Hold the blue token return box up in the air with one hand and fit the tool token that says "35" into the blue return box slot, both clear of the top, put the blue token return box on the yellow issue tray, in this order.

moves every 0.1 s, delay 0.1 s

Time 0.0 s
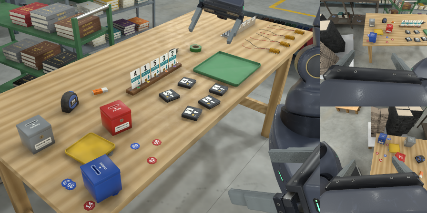C535 R537590465456564437414489549110e633528478 L535591331438553558570505571110e623525344

hold
L495503504499500499500
L487509511498501498500
L478516520496501496500
R501499500 L470522526495502494500
L465525530494502494500
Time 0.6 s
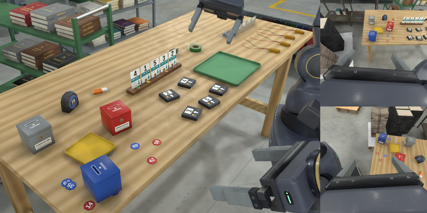C535 R537590465456564437414489549110e633528478 L528596337441558556571505570110e622525342

L463527531493502494500
L464527531493501493500
L464526531493501493500
L463526531493502494500
L463525531494502494500
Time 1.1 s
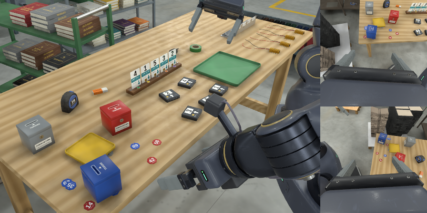C535 R537590465456564437414489549110e634528478 L509610353451571550574504567110e608527327

L463525532494502494500
L463525532493501494500
L462526532493501494500
L463526532493502493500
L463527531493502493500
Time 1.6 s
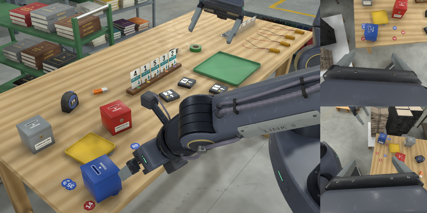C535 R537590465456564437414489549110e634528478 L490624370461582543577503564110e579536319

L463526531493501494500
L464526530493501494500
L464526531493502494500
L467527528493502494500
L471529525494502495500
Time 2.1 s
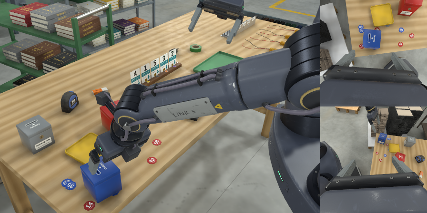C535 R537590465456564437414489549110e634528478 L471638387473590534580501561110e551547334

L479527518495501496500
L486524512497501497500e478525517
L492516506498500498500e486517509
L497507502e494508503
hold
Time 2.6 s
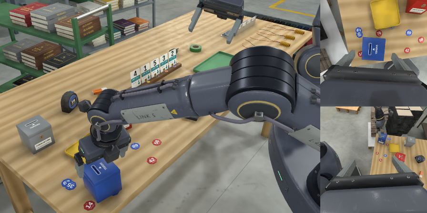C535 R537590465456564437414489549110e634528478 L462650395480594528580500559110e537561346

hold
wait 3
L501499499
L502498499
hold
L501499499
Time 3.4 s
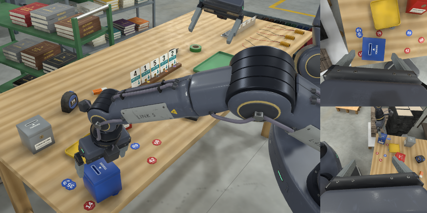C535 R537590465456564437414489549110e634528478 L462650395480594528580500559110e537561347

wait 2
L500508501
L498517502
L497526504
L495528506500499501500
L495528507
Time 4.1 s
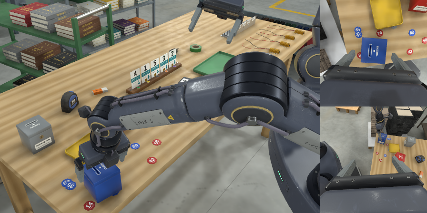C535 R537590465456564437414489549110e634528478 L461656396480594528580500559110e535564348

L495526507
L496519505
L498514504
L499507502
hold
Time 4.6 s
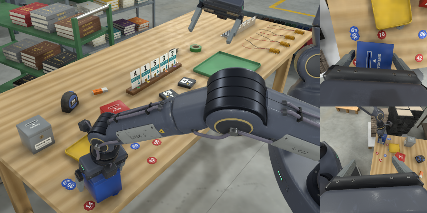C535 R537590465456564437414489549110e634528478 L459669399479594527580500560110e530572352

hold
L501499499500500500463
hold
hold
hold
hold
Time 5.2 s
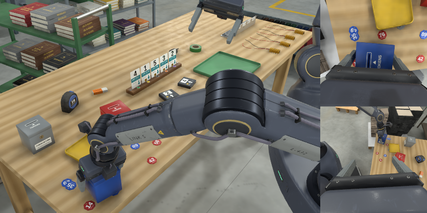C535 R537590465456564437414489549110e634528478 L459669399479594527580500560094e530573352

hold
hold
hold
L501499500500500500492
hold
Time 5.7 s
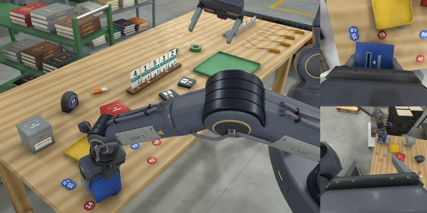C535 R537590465456564437414489549110e634528478 L459669399479594527580500560080e530573352

hold
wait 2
L501489500
L502480501
L507475507
L514479515
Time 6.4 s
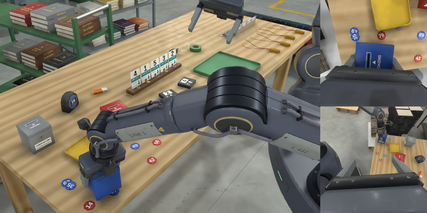C535 R537590465456564437414489549110e634528478 L459666400479594527580500560080e531571352

L522486525e508485509
L528495533
L530500534500501500500
L527500532
L519505521
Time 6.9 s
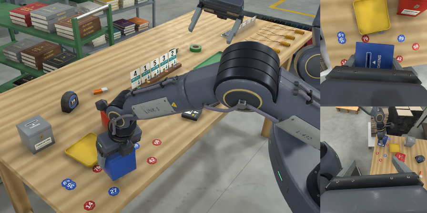C535 R537590465456564437414489549110e634528478 L470661413479594527580500560080e536563358

L511510511501500500500e501500515
L504508502
hold
hold
L501505499
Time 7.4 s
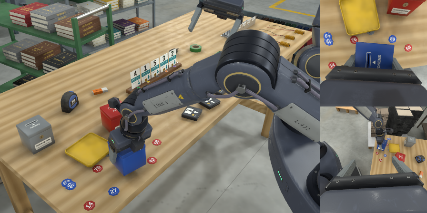C535 R537590465456564437414489549110e634528478 L475664419480594528580500559080e537562364

L501512499
L501515499
L501511499500500500518
L501505499
hold
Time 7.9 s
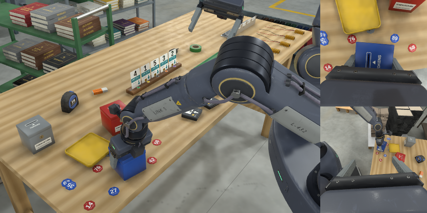C535 R537590465456564437414489549110e634528478 L475669419479594528581500559080e535564365

hold
hold
hold
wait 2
R496504497498500497460 L501489499
R490508494495501493460 L501476499
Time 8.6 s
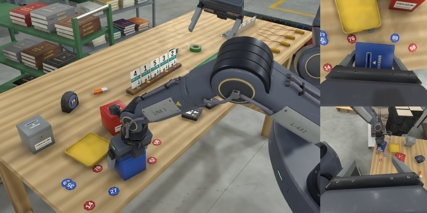C535 R537590465456564437414489549110e634528478 L475670419480594528581500559098e535565365

R484513491493501488460 L502463499
R480516490491501485500 L500457497
R478516489490501485460 L489462491500498501500
R478517489490501485460 L475472485501496502460
R477517488490501484460 L463486479502494502460e490512488
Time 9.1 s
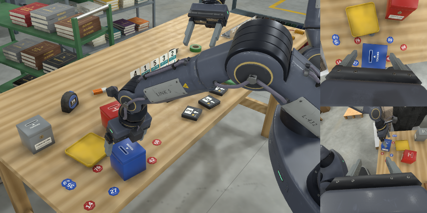C535 R528597461468562429415514550070e616528484 L474653418479594528580500560098e541556362

R477517488490502484460 L457497477503493502460
R477517489490502484469 L454502476503493503500
R478517489489502484500 L455503476503493503460
R477516489489502484500 L458508478503493503460
R477516489490502484500 L463515481502493503460
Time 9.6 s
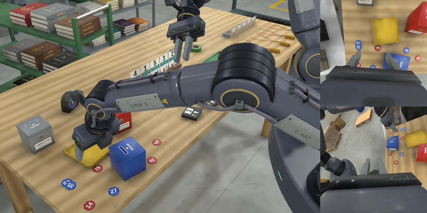C535 R516607456484555418425547546022e592535490 L452650407472591529572500569066e534566358

R478515490490501485500 L473524486502495503460
R479514491490501486500 L482529491502496502462
R483512492492501489500 L489527494501497502500
R488508494495501492500 L492521497501498502500
R495503497497501496500 L497510498500499501500
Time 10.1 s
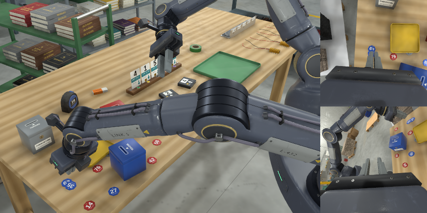C535 R504615451495542409441572537022e572547492 L438663401466589529566500575000e527582359

L500504498500499500500
hold
hold
hold
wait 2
R502498499
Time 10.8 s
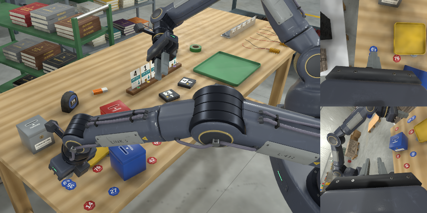C535 R502616451495539408444575535022e570549493 L437666400466589529565500576000e526584359

hold
hold
hold
R496503497498500496500 L501508499
R490507495496500492500 L501516498
R484511492493501489500 L501520498
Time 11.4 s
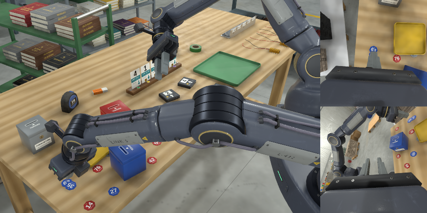C535 R502616451496538408446577534022e569550493 L437667400465589529565500576000e526585359

R480512491491501487500 L501515499
R478514490490501485500 L502512500
R479514491491501486500 L502509499
R483511492492502488500 L506505495
R489507495495502492500 L511503491
